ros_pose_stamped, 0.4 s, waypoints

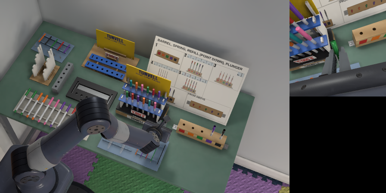R 487 -345 129, 74 0 -67, 0 -100 0, 9. Base. Camera -286 -540 1689, 48 17 -86, 41 -91 4
pose: {position: {x: 0.4868, y: -0.3453, z: 0.1287}, orientation: {x: -0.913, y: 0.002, z: -0.407, w: 0.001}}
gripper: {position: 0.0088}
base: {forward: 0.0000, left: 0.0000, turn_left: 0.000}

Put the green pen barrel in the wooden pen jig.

pose: {position: {x: 0.5134, y: -0.4479, z: 0.1556}, orientation: {x: -0.801, y: 0.050, z: -0.595, w: -0.039}}
gripper: {position: 0.0000}
base: {forward: 0.0001, left: 0.0001, turn_left: 0.000}
